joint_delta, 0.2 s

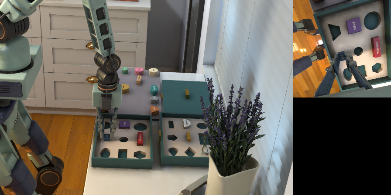R joints 26 40 15 133 -50 13 -57, 363 -71 47, 1 0 -100, 100 2 1, 19. Torso joints 392. Base. Camera 466 -1461 1015, 2 86 -51, 100 1 5

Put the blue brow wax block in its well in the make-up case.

R494503494499497496504495
